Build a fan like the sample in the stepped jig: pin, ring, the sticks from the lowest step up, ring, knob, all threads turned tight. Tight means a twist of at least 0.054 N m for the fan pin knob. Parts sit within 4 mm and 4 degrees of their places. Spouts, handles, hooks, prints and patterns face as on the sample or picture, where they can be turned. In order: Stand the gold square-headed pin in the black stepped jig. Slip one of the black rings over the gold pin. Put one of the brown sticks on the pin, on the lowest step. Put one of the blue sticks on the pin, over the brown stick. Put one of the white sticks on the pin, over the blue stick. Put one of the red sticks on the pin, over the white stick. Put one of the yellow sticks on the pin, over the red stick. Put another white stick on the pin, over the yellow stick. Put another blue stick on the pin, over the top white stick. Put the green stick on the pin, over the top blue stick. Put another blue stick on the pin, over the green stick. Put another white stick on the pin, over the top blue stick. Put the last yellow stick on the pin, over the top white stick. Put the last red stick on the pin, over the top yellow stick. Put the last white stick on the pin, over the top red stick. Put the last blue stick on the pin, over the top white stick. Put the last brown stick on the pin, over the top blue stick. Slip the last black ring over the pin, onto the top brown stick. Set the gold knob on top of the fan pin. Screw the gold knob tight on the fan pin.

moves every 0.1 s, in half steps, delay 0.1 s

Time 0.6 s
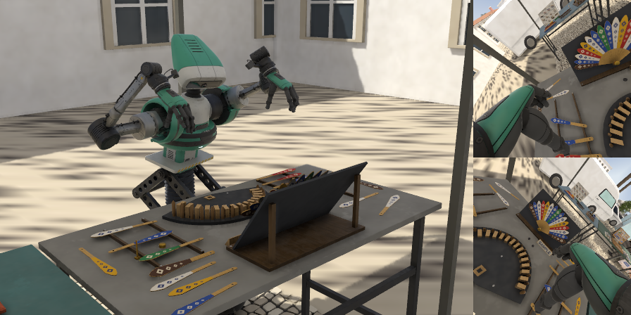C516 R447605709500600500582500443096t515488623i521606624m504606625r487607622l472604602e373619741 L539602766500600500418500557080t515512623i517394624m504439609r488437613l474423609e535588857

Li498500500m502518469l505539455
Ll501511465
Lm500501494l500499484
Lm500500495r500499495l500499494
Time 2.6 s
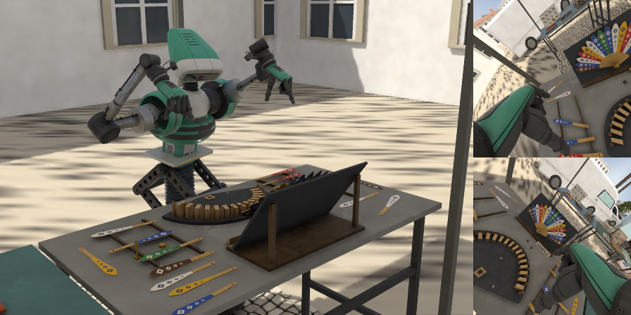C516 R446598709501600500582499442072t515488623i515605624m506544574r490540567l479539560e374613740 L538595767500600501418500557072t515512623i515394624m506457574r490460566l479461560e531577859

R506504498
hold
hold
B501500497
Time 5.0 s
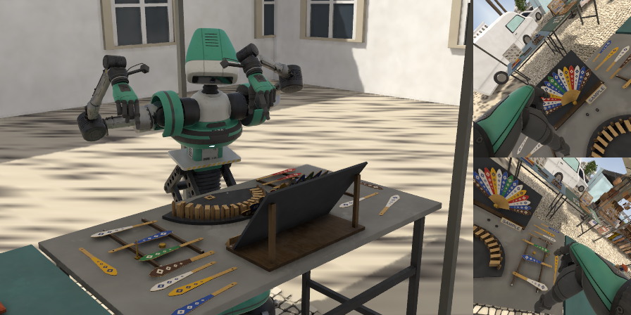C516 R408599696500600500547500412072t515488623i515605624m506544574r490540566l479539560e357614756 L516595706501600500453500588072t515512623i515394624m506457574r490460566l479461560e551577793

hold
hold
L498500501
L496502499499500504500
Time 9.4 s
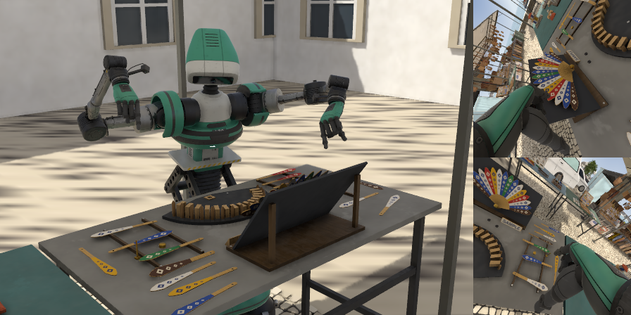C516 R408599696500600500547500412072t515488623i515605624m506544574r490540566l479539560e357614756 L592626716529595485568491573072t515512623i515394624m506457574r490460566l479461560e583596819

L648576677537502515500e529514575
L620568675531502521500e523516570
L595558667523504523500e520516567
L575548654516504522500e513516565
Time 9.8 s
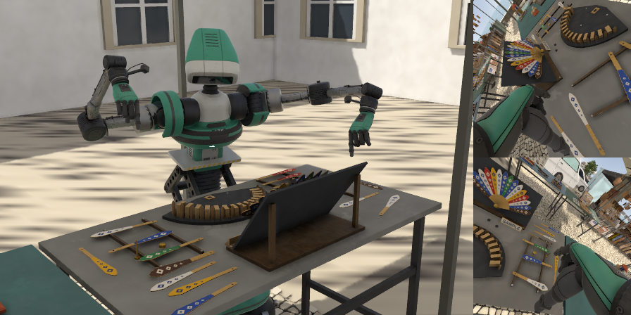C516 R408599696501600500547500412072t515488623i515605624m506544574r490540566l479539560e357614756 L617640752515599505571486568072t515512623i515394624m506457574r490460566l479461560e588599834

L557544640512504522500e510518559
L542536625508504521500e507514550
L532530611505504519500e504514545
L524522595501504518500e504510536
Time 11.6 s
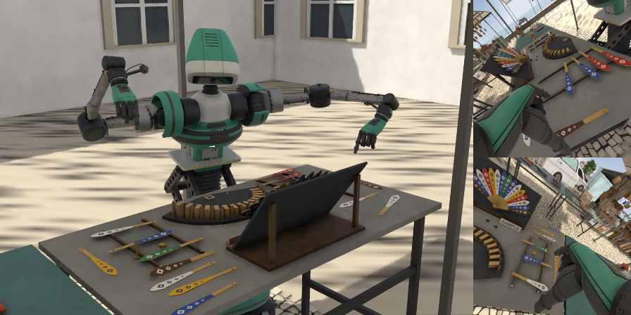C516 R407600694503600501545499411072t515488623i515605624m506544574r490540566l479539560e358616756 L629651793490599510577501564072t515512623i515394624m506457574r490460566l479461560e590605851

R477528444504516484500e509528489
R474540435505518482500e511534489
R474550426505520482500e515536486
R478560419506522484500e519534480
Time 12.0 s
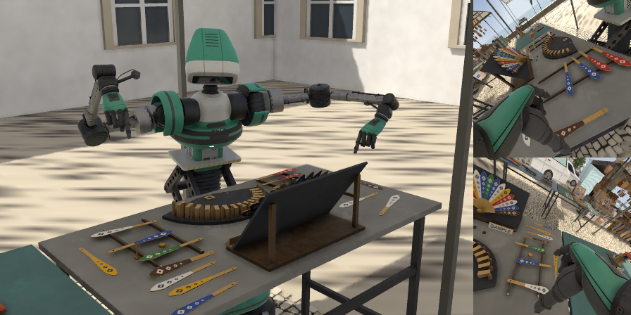C516 R402607682515599503534498406072t515488623i515605624m506544574r490540566l479539560e360622753 L629651793490599510577501564072t515512623i515394624m506457574r490460566l479461560e590604851

R485570413508524485500e526536474
R494578410509522487500e531536471
R504586410508520490500e537534467
R515590411507518494500e542530464
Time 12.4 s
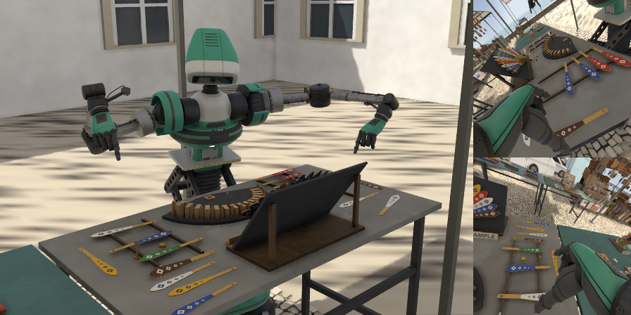C516 R400621665526596507519502402072t515488623i515606624m506544574r490540566l479539560e366628747 L629651792490599510577501564072t515512623i515394624m506457574r490460566l479461560e590604851

R524588413506516498500e545522461
R534584418504514505500
R541576423503512510500
R547564429499510513500e552500461
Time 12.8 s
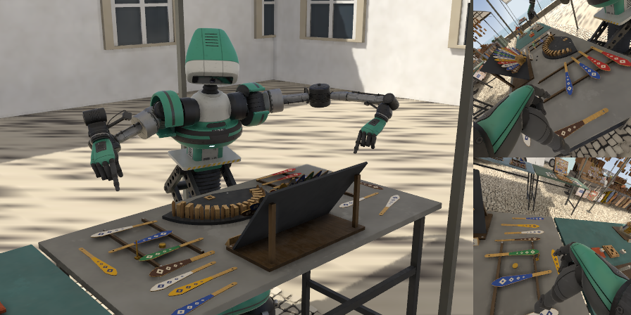C516 R405640647526596509509507401072t515488623i515606624m506544574r490540566l479539560e376632739 L629651792490599510577501564072t515512623i515394624m506457574r490460566l479461560e590605851

R547552435498508515500e546490465
R542540443495506518500e545486467
R538530448493504519500e542486472
R533516454491504519500e539482475
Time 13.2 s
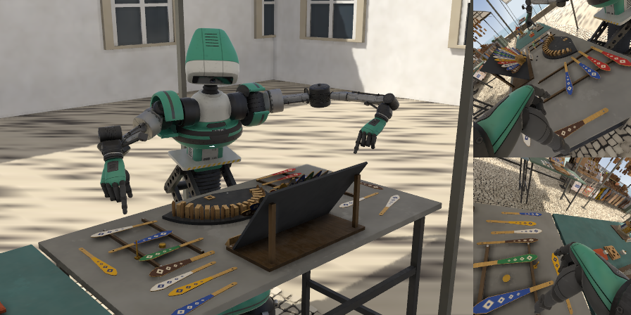C516 R414650634516598507503507400072t515488623i515606624m506544574r490540566l479539560e386629731 L629651793490599510577501564072t515512623i515394624m506457574r490460566l479461560e590604851

R525508462491504519500e535484478
R519500470492502517500e529484484
R514498475493500512500e522486488
R508496483494500510500e514490492
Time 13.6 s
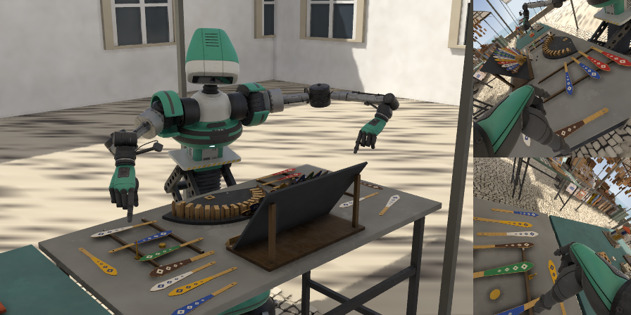C516 R418651627503600502501502400072t515488623i515606624m506544574r490540566l479539560e392626728 L629651792490599510577501564072t515512623i515394624m506457574r490460566l479461560e590604851

R506496490
hold
R500500500
hold
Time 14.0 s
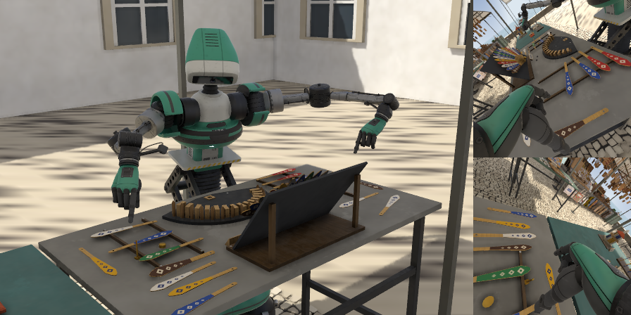C516 R419651625500600500501500400072t515488623i515606624m506544574r490540566l479539560e394625727 L629651792490599510577501564072t515512623i515394624m506457574r490460566l479461560e590605851

hold
R498522499t500503501i500498501 L498524501t500498501i500502501
R498548499t500508501i500492501 L498552501t500492502i500508502
R497574497500502500500t500511501i500488501 L500586500t500488501i500512501
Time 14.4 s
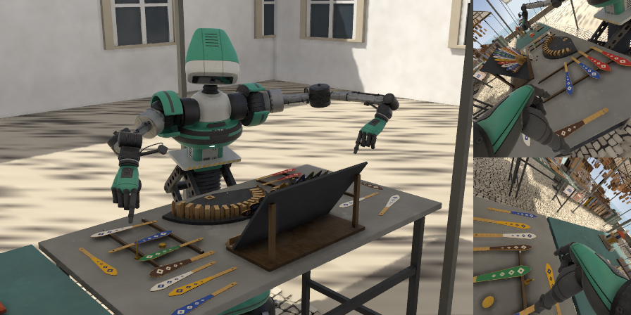C516 R418654624500600500501500400070t515489623i515604624m506544574r490540566l479539560e393627727 L629654793490599510577501564070t515511623i515396624m506457574r490460566l479461560e590606851

R496582495t500512500i500489500 L502608499t500487501i500511501
R495570495t500510497i500493498 L500610500i500507498
R497546497t500510491i500492490 L500596500i499508490
R498522501t500513483i500488483 L500568500499500498500t500499497i500511484
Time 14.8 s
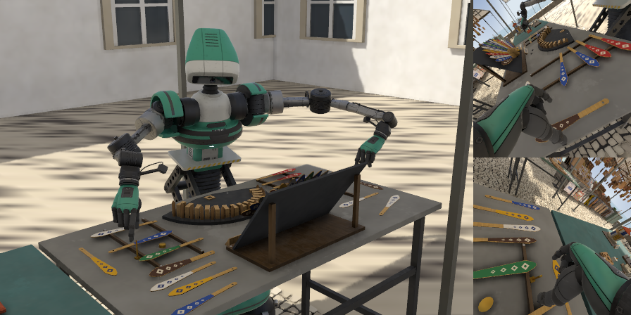C516 R418669623500600500500500400047t515504623i516590625m506544574r490540566l479539560e393632729 L629675792490599510577501564048t515496626i515411625m506457574r490460566l479461560e590613849

Ri501489484 L501546502t500495493i501510484
Rt501510490i501490491 L501522502t500490486i501510491
Rt501511497i501490498 Lt500489484i501510497
Rt501511499i501488500 Lt500490488i500503499
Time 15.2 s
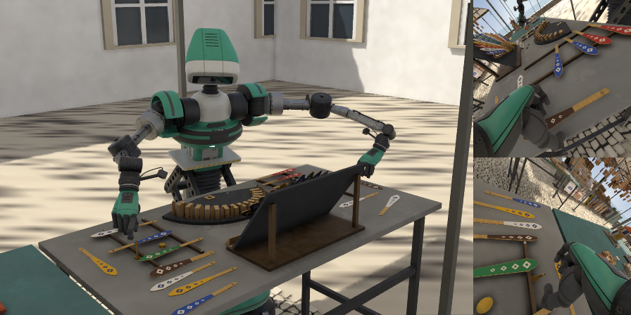C516 R418671624500600500500500400026t516518607i516574608m506544574r490540566l479539560e393632729 L629684793490599510577501564032t516488615i516425608m506457574r490460566l479461560e590615847

Rt501510500i501493500 Lt501490494i500504500
Ri501495500 Lt500499500i501504499l500500499
Ri501497500 Lt500493499i502512496m500500498r500500498l500500498
Rt500498499i500497499 Lt500498499i500501500m500500501r500500499l500499500
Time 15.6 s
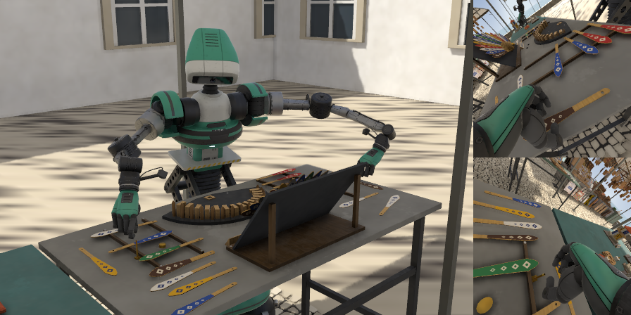C516 R418671624500600500500500400010t517530607i518565608m506543574r490540566l479539560e393632729 L629684793490599510577501564021t516480607i517431607m506457574r490460566l479461560e590615847

Rt500504497i501489496m500500498r500500498l500500498 Lt501497499i499497501m500500501l500500501
Rt500501500i500499500m500500501r500500499l501500500 Lt501499500r500500501l500500501
R502506501t501504499i501496499m501500500l500500499
R510518506t500500502i499505502m500500501r500500501l500500501
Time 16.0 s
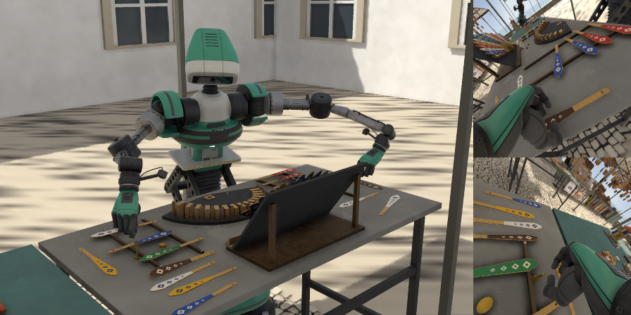C516 R418671624500600500500500400005t517532605i518559607m506543574r490540565l479539559e393632729 L629684793490599510577501564017t517476607i517431607m506457574r490460566l479461560e590615847

R510528508i499503501
R505530505
R500528500t500499500
R500526500
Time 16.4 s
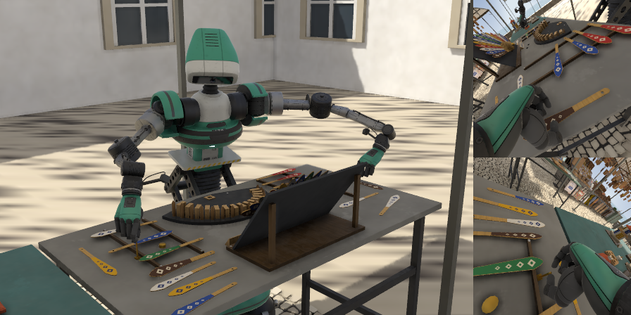C516 R419676625500600500500500400006t518532607i518562608m506543574r490540566l478539560e393635730 L629684793490599510577501564017t517475607i517431608m506457574r490460566l479461560e590615847

R500518500
R500508500
hold
hold
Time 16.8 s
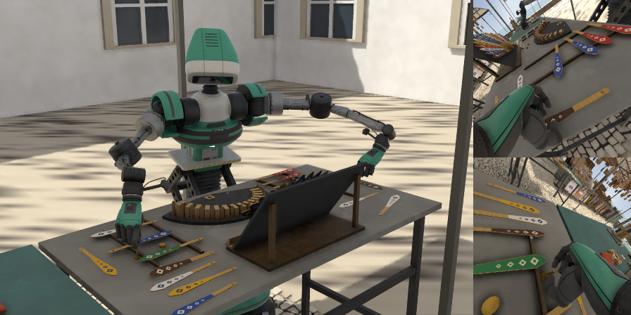C516 R419679624500600500500500400007t518531606i518563608m506543574r490540566l478539560e394636730 L629684793490599510577501564017t517475607i517431608m506457574r490460566l479461560e590615847

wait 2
R498500501t500505500i501495500
R498502501
Ri501495500
Ri500495500
Rt500501500i500495500
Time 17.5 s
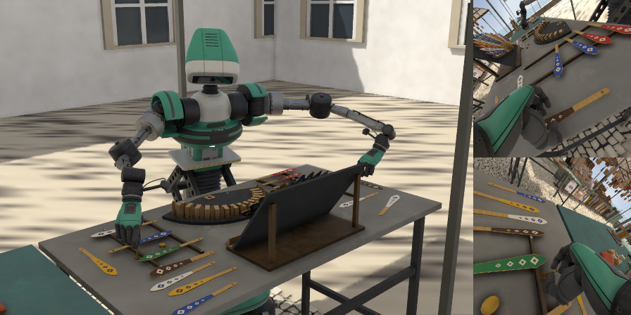C516 R419680624500600500500500400000t518536607i519558608m506543574r490540566l478539560e394636730 L629684793490599510577501564017t517475607i517431608m506457574r490460566l479461560e590615847

Rt500501500i500495500
Rt500502500i501496500
Rt500499499i500499499
Rt500501498i500498498m500500499r500500498l501500498
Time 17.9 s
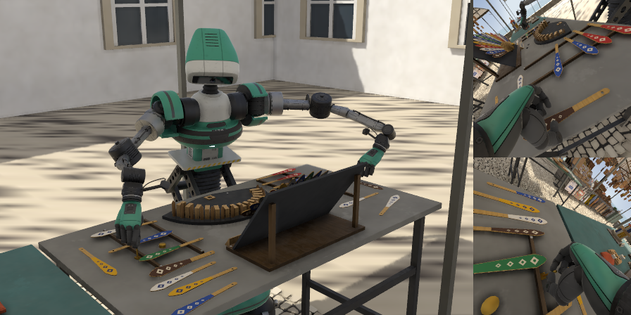C516 R419680624500600500500500400000t518537607i519553609m506543574r490540566l478539560e394636730 L629684793490599510577501564017t517475607i517431608m506457574r490460566l479461560e590615847

R501496502m500500497r500500497
R501476502t500503499i500497499l501500497
R501448502m500500497r500500497
R502412508500496500500l500500498e484468496
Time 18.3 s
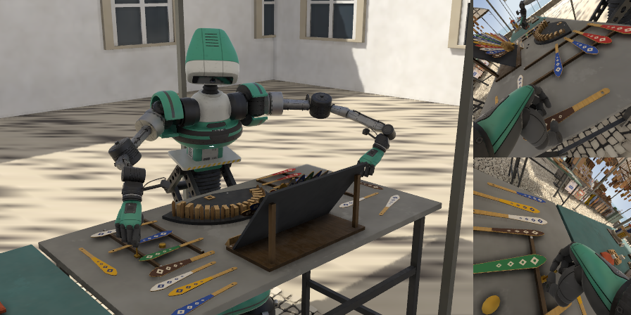C516 R419677625500600500500500400000t517537606i519553608m506543571r490540564l479539557e393634730 L629684793490599510577501564017t517475607i517431608m506457574r490460566l479461560e590615847

R508394523500492500500m500501498r500501498l500501498
R523410556502480499500t501502499
R539442591506468500500r500501499
R547474614506458500500
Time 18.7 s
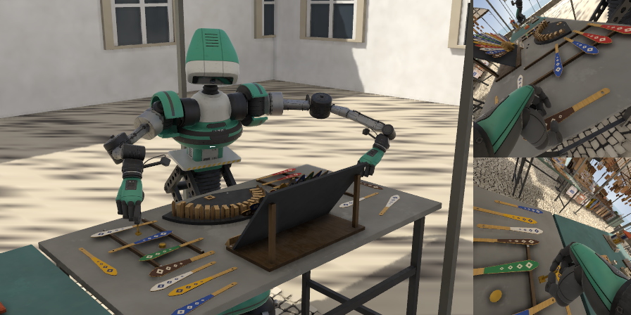C516 R423659632500600500510500400000t517537606i519553608m506544569r490541561l479540555e384630732 L629684793490599510577501564017t517475607i517431608m506457574r490460566l479461560e590615848

R551492621508454500500
R554502624508454500500
R554502624509454502500
R554502624509454502500
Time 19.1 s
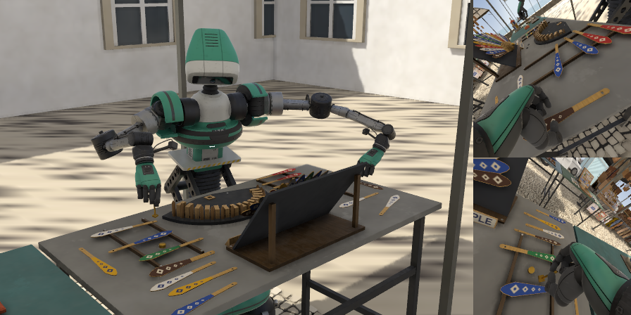C516 R433656656498600503539504408000t518537606i519553608m506544569r490541561l479540555e371627741 L629684793490599510577501564017t517475607i517431608m506457574r490460566l479461560e590615848

R554502624509454502500
R554502624509454502500
R553502625507454502500
R554500622507456502500
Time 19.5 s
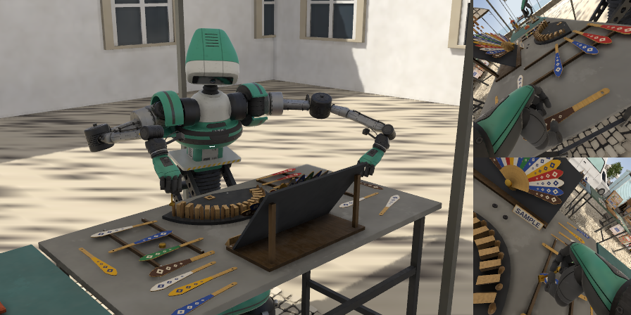C516 R444657681494600507566509426000t518537606i519553608m506544569r490541561l479540555e365622747 L629684793490599510577501564017t517475607i517431608m506457574r490460566l479461560e590615848

R554500622507456502500e490484509
R554500624507454504500
R554500624505454505500
R554500624505454505500
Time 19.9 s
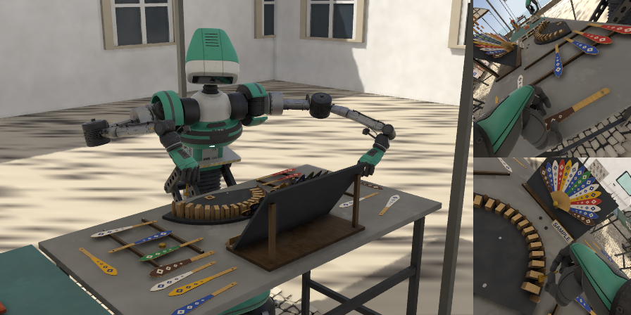C516 R455657706488599507586514450000t518537606i519553608m506544569r490541561l479540555e364621747 L629684793490599510577501564017t517475607i517431608m506457574r490460566l479461560e590615847

R556500622505454503500
R556502622505454503500
R553504618503456503500
R545514606502462506500
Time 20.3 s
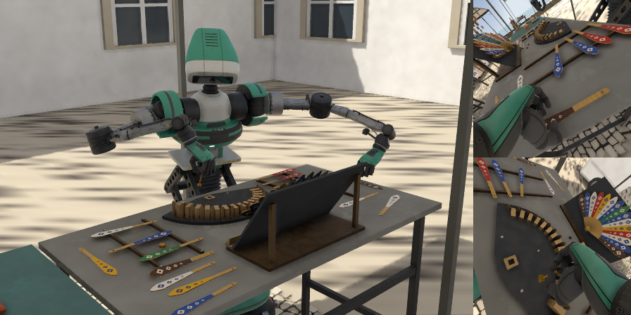C516 R467657730483598505596518480000t518537606i519553608m506544569r490541561l479540555e373630741 L629684793490599510577501564017t517475607i517431608m506457574r490460566l479461560e590615847

R535522584501470504500
R522530552502482501500
R511530526502490499500
R503520510
